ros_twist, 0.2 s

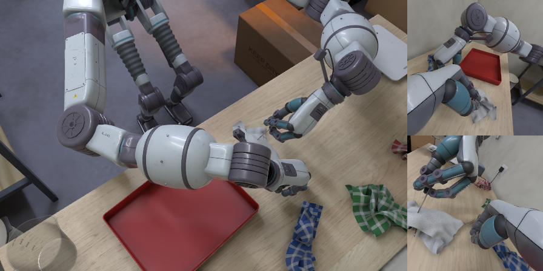R 901 -94 904, 1 1 -100, 44 90 1, 0, tips 20 51 153, 30 65 154, 6 65 154. L 752 -11 957, -58 -30 -76, -57 81 12, 0, tips 19 -47 152, 30 -60 154, 6 -63 154. Base. Camera 1069 -467 1790, -41 29 -87, 58 82 0

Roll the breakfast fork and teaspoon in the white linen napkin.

right_twist: {linear: {x: 0.000, y: 0.000, z: 0.000}, angular: {x: 0.00, y: 0.00, z: 0.00}}
right_gripper: {position: 0.000}
right_thumb: {thumb_x: 0.000, thumb_y: 0.000, thumb_z: 0.000}
right_index: {index_x: 0.000, index_y: 0.000, index_z: 0.000}
right_middle: {middle_x: 0.000, middle_y: 0.000, middle_z: 0.000}
left_twist: {linear: {x: 0.000, y: 0.000, z: 0.000}, angular: {x: 0.00, y: 0.00, z: 0.00}}
left_gripper: {position: 0.001}
left_thumb: {thumb_x: 0.000, thumb_y: 0.000, thumb_z: 0.000}
left_index: {index_x: 0.000, index_y: 0.000, index_z: 0.000}
left_middle: {middle_x: 0.000, middle_y: 0.000, middle_z: 0.000}
cmd_vel: {linear: {x: 0.000, y: 0.000}, angular: {z: 0.00}}
